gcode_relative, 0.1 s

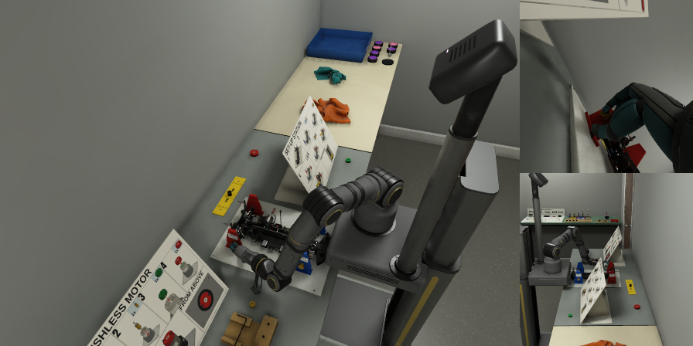R 486 231 36, 62 -47 -63, 71 0 70, 17, tips 13 17 104, 12 57 105, 5 37 62. Base. Camera 73 823 1066, 32 -66 -68, -92 -39 -6

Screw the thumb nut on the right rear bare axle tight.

G91 G1 X0.0 Y0.0 Z0.0 A0.0 B0.0 C0.0 S37.5
